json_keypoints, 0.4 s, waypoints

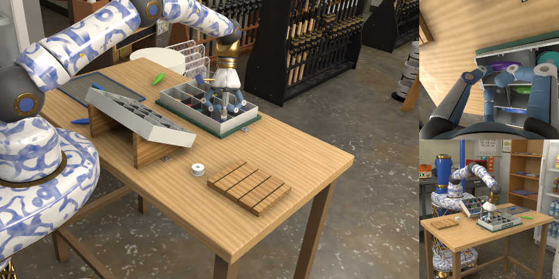R 615 -74 42, -25 -25 -94, 67 66 -35, 9, tips 0 0 146, 16 10 108, -16 9 109. Base. Camera -218 -768 647, 63 56 -53, 69 -72 6
{"arm": {"points": [645.0, -44.6, 154.1, 605.1, -83.8, 46.9, 624.7, -64.5, 36.6], "thumb": [0.0, -0.1, 146.5], "index": [16.4, 9.5, 108.3], "middle": [-16.5, 9.1, 108.6]}, "base": [0.0, 0.0, 0.000]}

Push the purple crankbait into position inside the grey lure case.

{"arm": {"points": [644.9, -43.0, 149.1, 605.3, -82.3, 41.9, 624.9, -63.0, 31.5], "thumb": [0.0, 0.1, 147.2], "index": [16.9, 10.0, 108.1], "middle": [-16.6, 9.1, 108.6]}, "base": [-0.1, 0.9, 0.000]}
